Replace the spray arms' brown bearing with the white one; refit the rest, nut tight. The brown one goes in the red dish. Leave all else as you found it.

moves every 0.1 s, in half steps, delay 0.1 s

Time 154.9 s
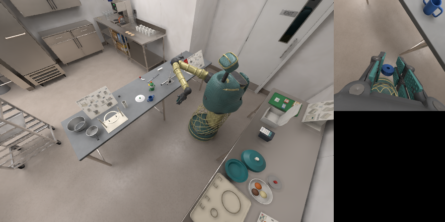C555 R532786492458591503507500600031e524712600

B510498417
B510498416
B510498418
B510498417
B509497418
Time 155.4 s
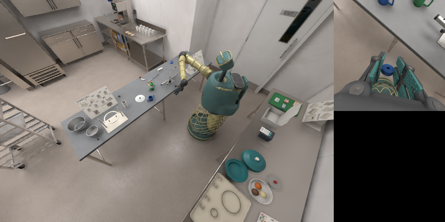C555 R527786536461591516538500592031e553712641

B509497419
B509497422
B509497425
B508497428
B507497432
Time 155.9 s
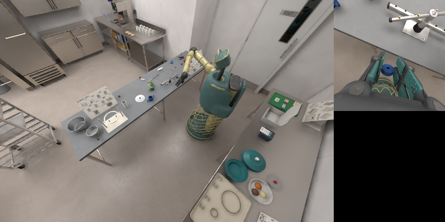C555 R536786578468591528565500576031e594712671

B507497436
B506497439
B505497444
B505497447
B504497451
